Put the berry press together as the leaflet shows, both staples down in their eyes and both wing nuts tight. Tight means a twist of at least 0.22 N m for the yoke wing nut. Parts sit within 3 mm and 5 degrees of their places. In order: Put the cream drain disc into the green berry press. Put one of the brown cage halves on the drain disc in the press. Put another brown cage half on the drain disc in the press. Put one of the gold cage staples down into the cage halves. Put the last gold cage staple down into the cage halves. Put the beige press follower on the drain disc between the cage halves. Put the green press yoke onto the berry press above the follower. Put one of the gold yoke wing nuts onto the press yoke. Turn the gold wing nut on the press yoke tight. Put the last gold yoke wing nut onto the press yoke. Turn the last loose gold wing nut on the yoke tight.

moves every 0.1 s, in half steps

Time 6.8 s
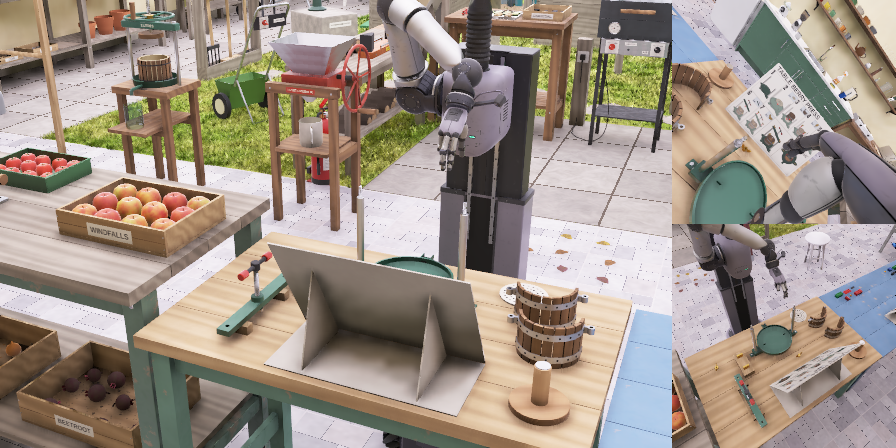C524 R569651681500600500454500411080t513489603i520589604m505590605r491534556e539575758

B506571508
B506568508
B505563508
B505557508
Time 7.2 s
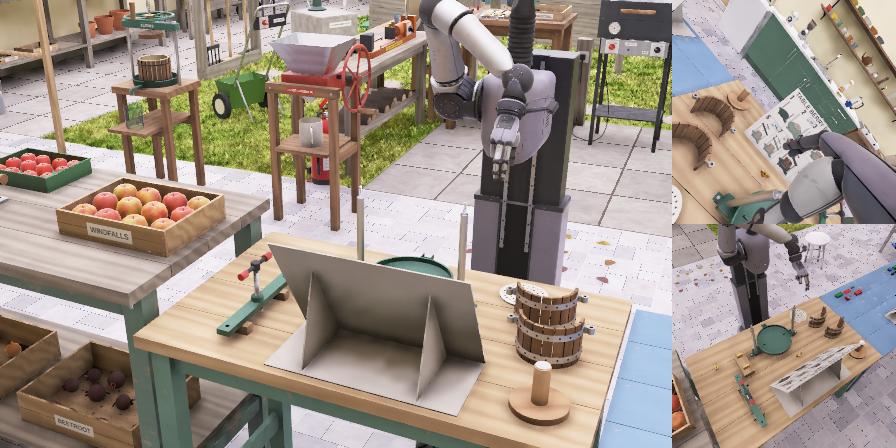C524 R599651663500600500456500410080t513489603i520589604m505590605r491534556e563575741

B504550507
B504542505
B503534504
B503526503
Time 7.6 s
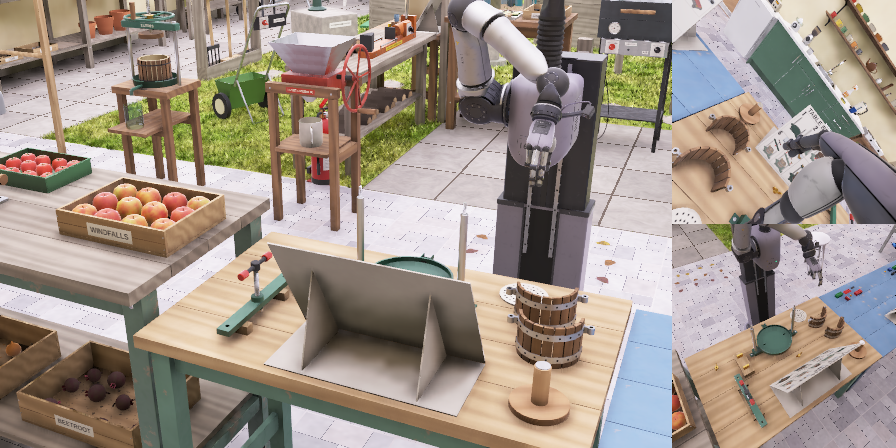C524 R615651654500600500457500410080t513489603i520589604m505590605r491534556e579575731

B502516502
B501507501
hold
hold
